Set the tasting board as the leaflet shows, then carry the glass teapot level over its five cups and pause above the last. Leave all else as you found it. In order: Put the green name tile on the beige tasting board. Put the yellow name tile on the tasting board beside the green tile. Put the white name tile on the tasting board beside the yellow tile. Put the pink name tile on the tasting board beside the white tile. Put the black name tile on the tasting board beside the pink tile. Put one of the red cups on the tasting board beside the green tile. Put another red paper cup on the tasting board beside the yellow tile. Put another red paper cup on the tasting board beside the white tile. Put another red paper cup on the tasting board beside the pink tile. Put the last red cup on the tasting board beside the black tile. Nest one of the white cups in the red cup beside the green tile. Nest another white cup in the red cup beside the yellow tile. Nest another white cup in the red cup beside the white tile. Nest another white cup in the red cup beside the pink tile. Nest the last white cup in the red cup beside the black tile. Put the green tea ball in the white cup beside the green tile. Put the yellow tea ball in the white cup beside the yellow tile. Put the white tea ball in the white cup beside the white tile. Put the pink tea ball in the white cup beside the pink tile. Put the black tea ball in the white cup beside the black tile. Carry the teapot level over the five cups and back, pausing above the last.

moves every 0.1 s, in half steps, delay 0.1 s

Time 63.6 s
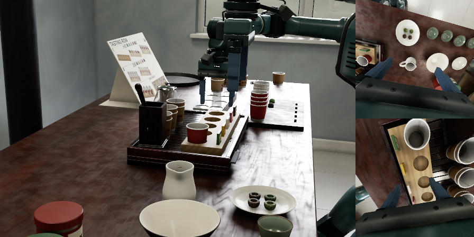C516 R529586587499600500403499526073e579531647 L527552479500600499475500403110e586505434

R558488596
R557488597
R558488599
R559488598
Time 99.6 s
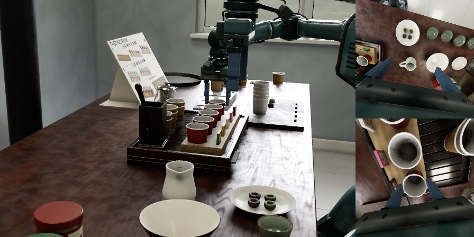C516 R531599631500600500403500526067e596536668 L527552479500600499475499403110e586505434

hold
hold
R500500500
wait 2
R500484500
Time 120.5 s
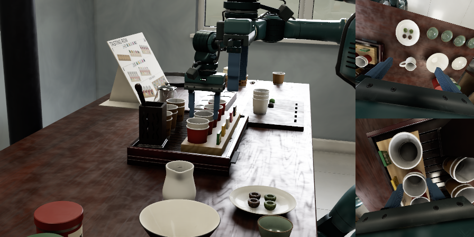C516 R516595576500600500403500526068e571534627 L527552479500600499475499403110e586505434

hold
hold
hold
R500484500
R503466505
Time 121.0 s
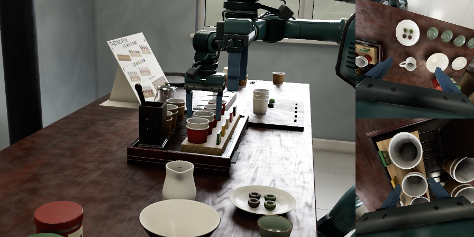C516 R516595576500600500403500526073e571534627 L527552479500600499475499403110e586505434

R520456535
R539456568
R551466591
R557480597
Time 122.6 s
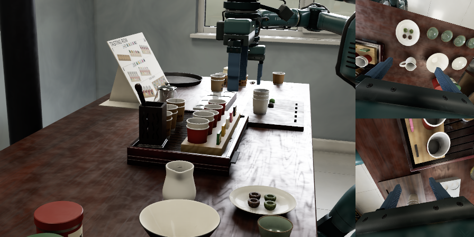C516 R559583649499600500403499526073e629530684 L527552479500600499475500403110e586505434

R558504599
R558510599
R552524592
R546536580
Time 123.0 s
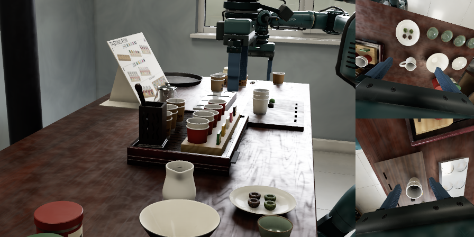C516 R571584671500600500403500526073e646534686 L528552479500600499475500403110e586505434

R527540549
R511536517
R501522502
hold
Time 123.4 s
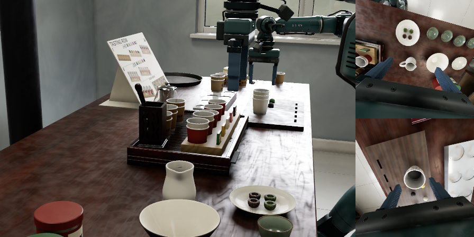C516 R576592679500600500403500526073e651535686 L527552479500600499475500403110e586505434

hold
hold
hold
R499514498
R499528498500500500497
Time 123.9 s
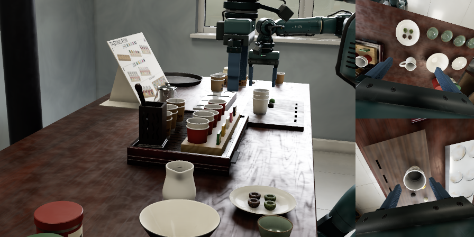C516 R576592679500600500403500526073e651535686 L527552479500600499475499403110e586505434

R500536500
R500530500500500500497
R500518500
R500506500500500500497
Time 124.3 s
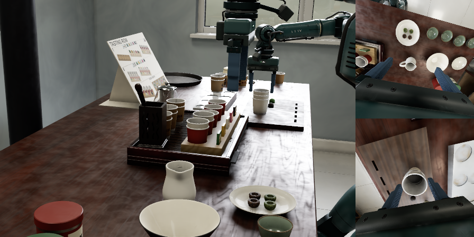C516 R576599679500600500403500526067e650536686 L527552479500600499475499403110e586505434

hold
R500500500500500500497
hold
hold
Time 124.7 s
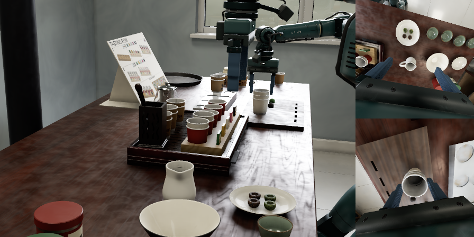C516 R576599679500600500403500526062e650536686 L527552479500600499475499403110e586505434

hold
R500500500500500500497
R500500500500500500496
R500500500500500500508
hold
R500500500500500500508
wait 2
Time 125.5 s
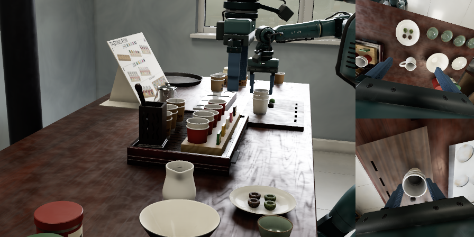C516 R576599679500600500403500526058e650536686 L527552479500600499475499403110e586505434

hold
hold
hold
R500500500500500500508
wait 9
R500498500
R500482500
R500460500
R500434500
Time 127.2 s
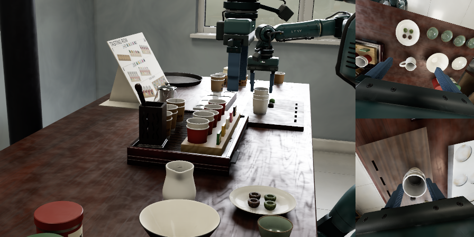C516 R576595679500600500403500526058e651536686 L527552479500600499475499403110e586505434

R495418496
R478426466e471478501 Le502500499
R457446434
R446462417
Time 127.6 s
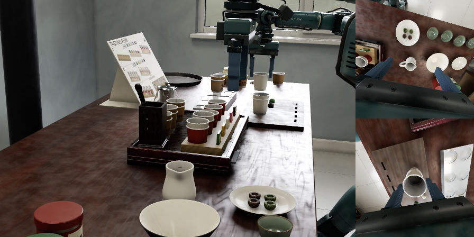C516 R571580672500600500403500526058e645532686 L528552479500600499475499403110e586505434

R444476412
R443486410
R440490409
R440490409e416480476
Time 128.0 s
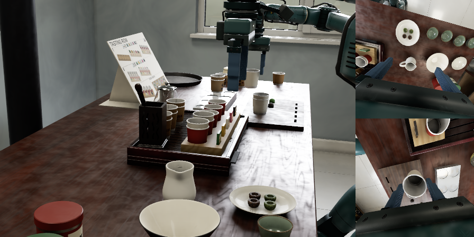C516 R559576653500600500403500526058e627529683 L527552479500600499475499403110e586505434

R442490409e414478468
R442490409
R440492409
R440492409
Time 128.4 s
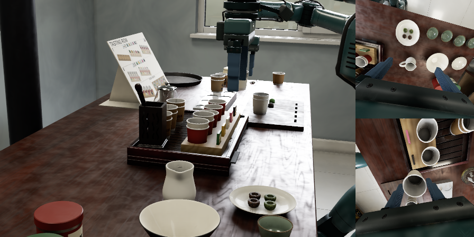C516 R546574634501600500403500526058e608525675 L527552479500600499475499403110e586505434

R442492409
R442492409
R443492410
R441498411e433488427
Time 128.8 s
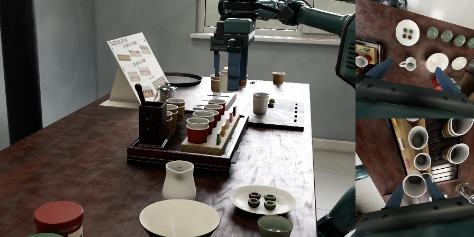C516 R534572614501600500403501526058e591523662 L527552479500600499475499403110e586505434

R441506411
R445520416
R454536427
R471540457
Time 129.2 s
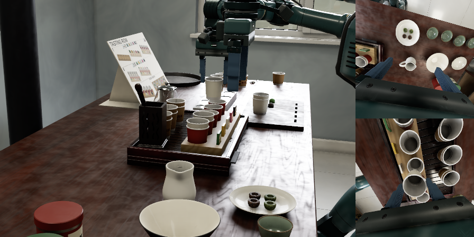C516 R522576596501600500403501526058e579524645 L527552479500600499475499403110e586505434

R490534485
R500520500
hold
hold
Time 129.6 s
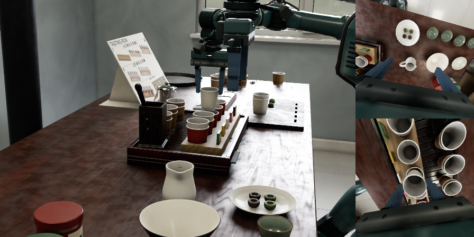C516 R521581594500600500403500526058e578526643 L527552479500600499475499403110e586505434

hold
hold
R501520502
R501542502
R501556502
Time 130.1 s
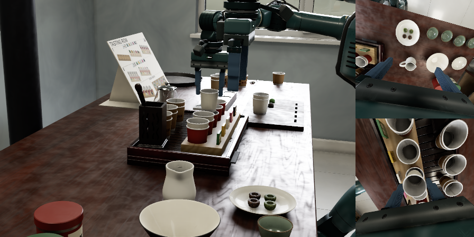C516 R521585594500600500403500526058e577528644 L528552479500600499475499403110e586505434

R499556503
R500546500
R500530500
R500516500
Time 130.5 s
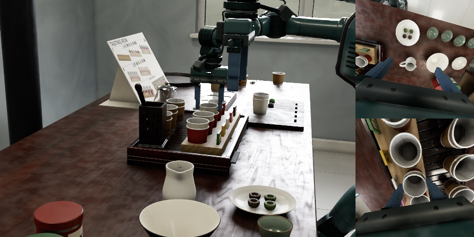C516 R521595595500600500403500526058e577533644 L527552479500600499475499403110e586505434

hold
hold
R500502500500500500515
hold
hold
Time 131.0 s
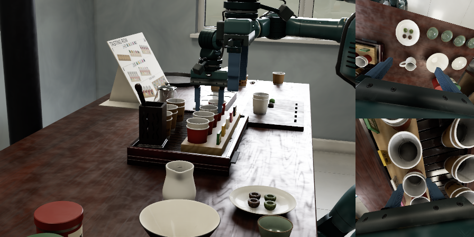C516 R521596595500600500403500526064e577533644 L527552479500600499475499403110e586505434

hold
hold
hold
R500482500
R503466505
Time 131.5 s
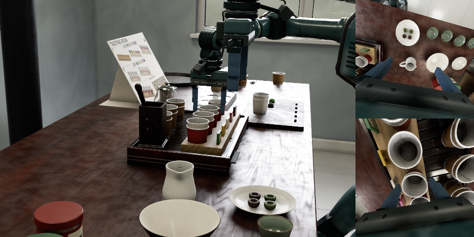C516 R521596595500600500403500526073e577533644 L527552479500600499475499403110e586505434

R521456532
R539458563
R552468583
R558482587
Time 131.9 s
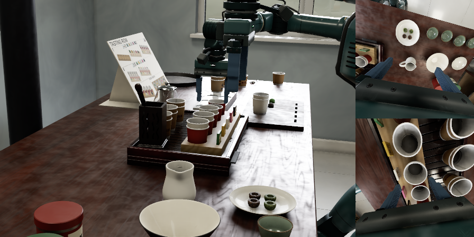C516 R527587604500600500403500526073e585528655 L527552479500600499475500403110e586505434

R559492589
R560498591e574494570
R559502593
R561502592
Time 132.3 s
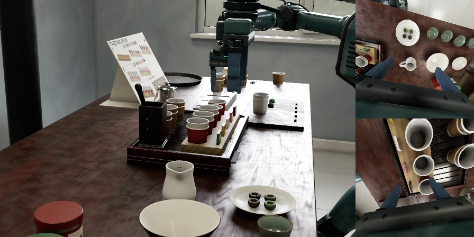C516 R539585623500600500403500525073e601528671 L527552479501600499475500403110e586505434

R559500593
R560500591
R560500591
R558500591
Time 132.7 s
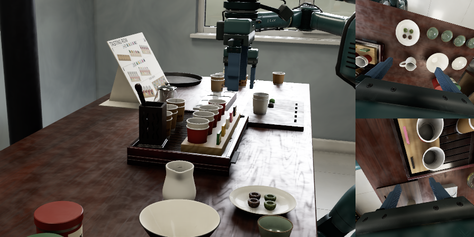C516 R552585642500600500403500525073e620530681 L527552479500600499475500403110e586505434

R558502591
R558502591
R559508589
R556514588
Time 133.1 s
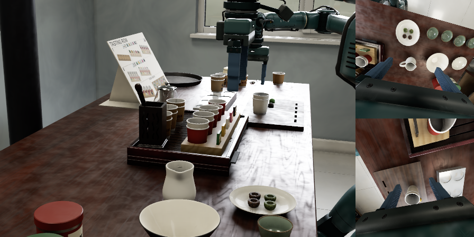C516 R565586662500600500403500525073e639533686 L527552479500600499475500403110e586505434

R554526583
R546536573
R530540545
R511536517
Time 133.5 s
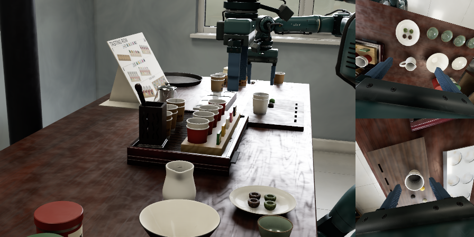C516 R576592679500600500403500526073e651535686 L528552479500600499475500403110e586505434

R500520500
hold
R500500500
hold
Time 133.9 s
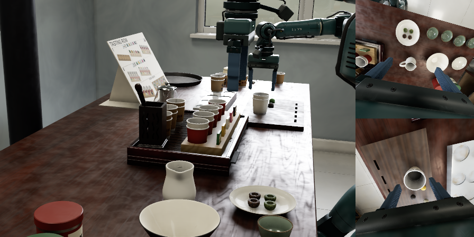C516 R576596679500600500403500526073e651536686 L527552479500600499475499403110e586505434

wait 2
R500516500
R500530500500500500497
R500536500
R500532500500500500497
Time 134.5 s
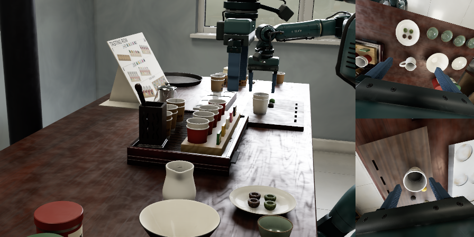C516 R576600679500600500403500526070e650536686 L527552479500600499475499403110e586505434

R500520500
R500506500500500500497
hold
R500500500500500500497
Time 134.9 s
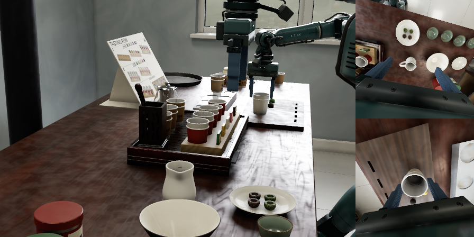C516 R576603679500600500403500526064e650537686 L527552479500600499475499403110e586505434

hold
R500500500
hold
R500500500500500500497
R500500500500500500496
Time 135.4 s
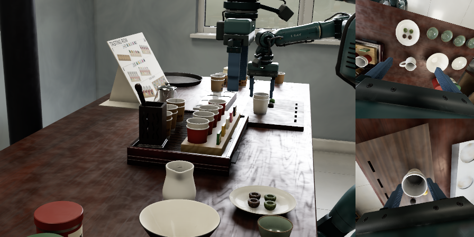C516 R576603679500600500403500526061e650537686 L527552479500600499475499403110e586505434

R500500500500500500508
R500500500500500500508
hold
hold
hold
hold
hold
R500500500500500500508
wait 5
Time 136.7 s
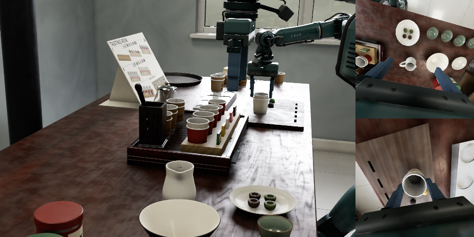C516 R576603679500600500403500525058e650537686 L527552479500600499475499403110e586505434

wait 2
R500496500
R500480500
R500460500
R500436500
R495420496e500482500 Le498500501
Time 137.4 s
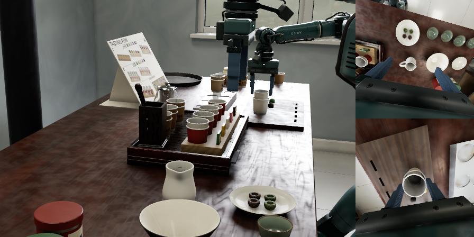C516 R576597679500600500403500526058e651536686 L527552479500600499475499403110e586505434

R476426472
R455444442
R444462426
R442470422
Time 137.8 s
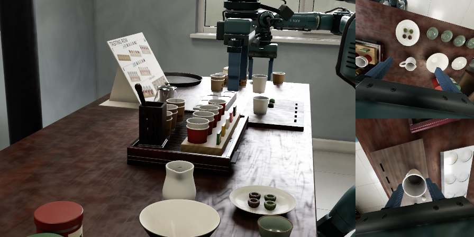C516 R570583671500600500403500525058e641532686 L527552479500600499475499403110e586505434

R441476420
R438482419
R438484419e419480479
R441484420e417476471
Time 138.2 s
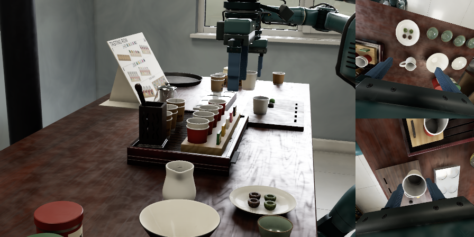C516 R557578654501600500403501525058e623528682 L527552479500600499475499403110e586505434

R441484420
R439484421
R438484419
R438486419
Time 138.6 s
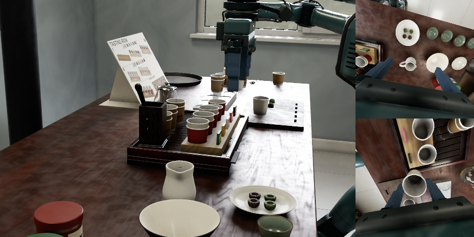C516 R544574637501600500403501525058e606524674 L527552479500600499475499403110e586505434

R438492419
R441502420
R444518426e438500442
R451532435e450502447
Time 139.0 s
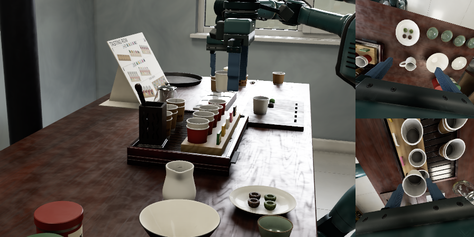C516 R531574620501600500403501525058e590523661 L527552479500600499475499403110e586505434

R471536461e470512468
R491534487
R498520501
hold
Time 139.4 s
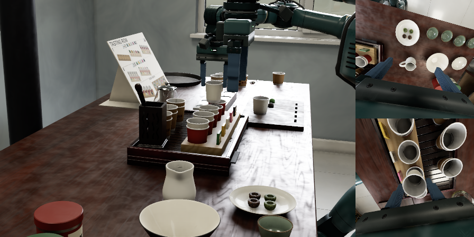C516 R526581613501600500403501525058e586526657 L527552479500600499475499403110e586505434

hold
hold
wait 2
R500520500
R503540501
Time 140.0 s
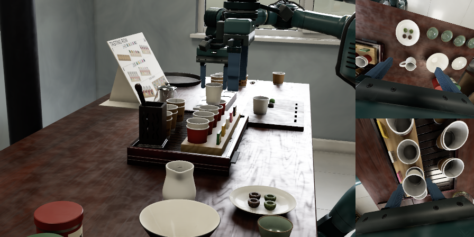C516 R526581613500600500403500525058e586527657 L527552479500600499475499403110e586505434

R503554501
R500554500
R500544500
R502530499
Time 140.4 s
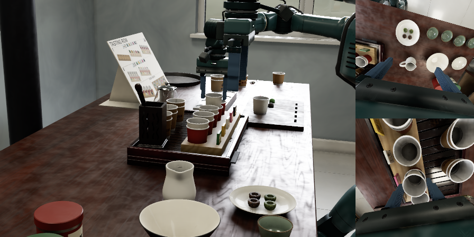C516 R526592613501600500403501525058e586532657 L527552479500600499475499403110e586505434

R500516500
R500506500
hold
hold
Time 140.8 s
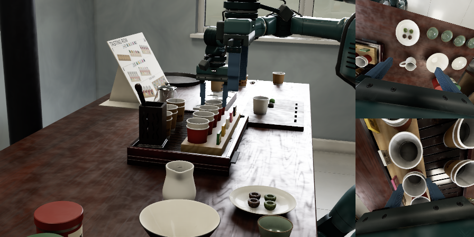C516 R526595613500600500403500525058e586533657 L527552479500600499475499403110e586505434

hold
R500500500500500500515
hold
hold
hold
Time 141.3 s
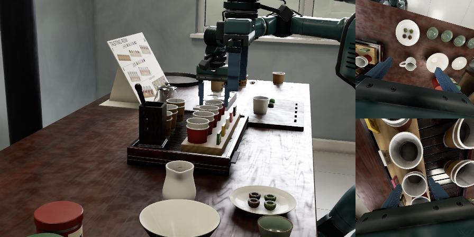C516 R526595613500600500403500525073e586533657 L527552479500600499475499403110e586505434

hold
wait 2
R500482500
R503466505
R522458529
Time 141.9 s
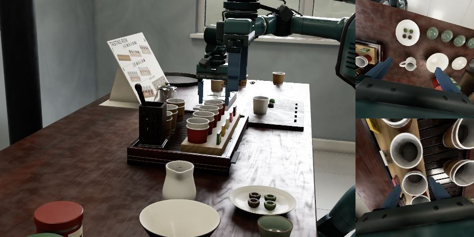C516 R526592613500600500403500525073e586531658 L527552479500600499475500403110e586505434

R542462555
R554472574
R559484580
R562496581
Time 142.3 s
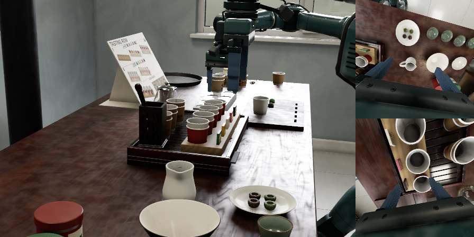C516 R537586627500600500403500525073e599529670 L527552479500600499475500403110e586505434

R562504581e578500552
R562508581e583500547
R562508581
R560508582
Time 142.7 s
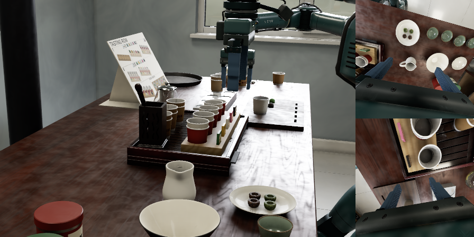C516 R550587645500600500403500525073e616529680 L527552479500600499475500403110e586505434

R560508582
R562506581
R562508581
R559514580
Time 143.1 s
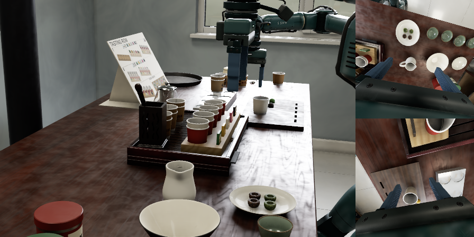C516 R563589662500600500403500525073e635532685 L527552479500600499475500403110e586505434

R558520578
R555530573
R549538565
R529540539
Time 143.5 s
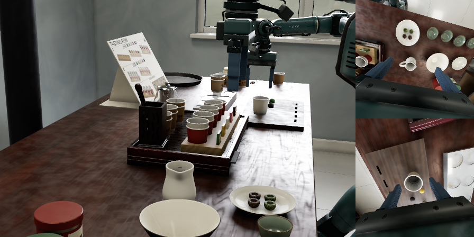C516 R575595678500600500403500525073e649535686 L528552479500600499475500403110e586505434

R511534512
R500520500
hold
hold
